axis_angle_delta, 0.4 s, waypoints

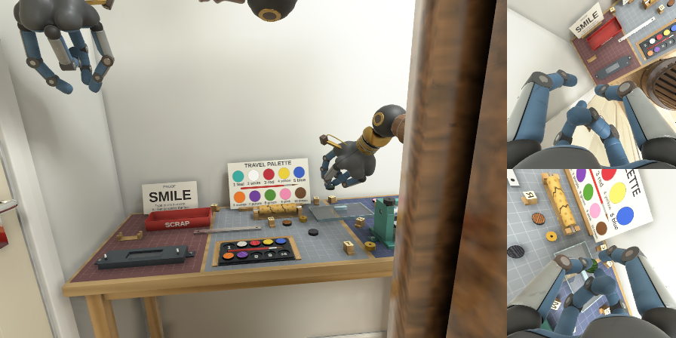R 631 -212 117, 64 19 -74, 28 -96 0, 12, tips 0 -11 177, 32 0 179, 0 21 177, 26 0 113. L 541 433 448, 39 0 -92, 0 -100 0, 30, tips 0 22 179, 50 0 179, 0 -27 179, 26 0 114. Camera -128 247 402, 94 -25 -25, -27 -96 -6

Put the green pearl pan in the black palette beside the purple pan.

right position: -6.8 13.3 -0.7; rotation: 0.02 -0.02 1.00 9.6; gripper: 0.0; thumb: 0.0 0.5 -0.3; index: 0.0 0.0 0.0; middle: 0.0 -0.8 -0.4; ring: 0.0 0.0 0.0
left position: 0.0 0.0 0.0; rotation: -1.00 0.09 0.02 0.1; gripper: 2.9; thumb: 0.0 0.0 0.1; index: 0.0 0.0 0.0; middle: 0.0 0.0 0.0; ring: 0.0 0.0 0.0
